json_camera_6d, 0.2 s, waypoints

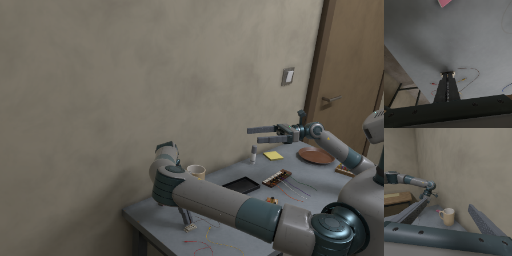R 260 30 1673, -99 7 -15, -17 -26 95, 128. L -14 335 1476, 29 96 1, 72 -23 65, 4. Camera 913, 7 -92 -39
{"right": {"position": [0.260, 0.030, 1.673], "rotation": [-0.027, -0.963, -0.270, -0.168, -0.262, 0.950], "gripper": 0.128}, "left": {"position": [-0.014, 0.335, 1.476], "rotation": [-0.624, 0.188, 0.758, 0.724, -0.227, 0.652], "gripper": 0.004}}

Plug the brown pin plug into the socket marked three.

{"right": {"position": [0.260, 0.031, 1.673], "rotation": [-0.027, -0.962, -0.271, -0.167, -0.263, 0.950], "gripper": 0.128}, "left": {"position": [-0.015, 0.338, 1.477], "rotation": [-0.624, 0.189, 0.758, 0.724, -0.226, 0.652], "gripper": 0.000}}
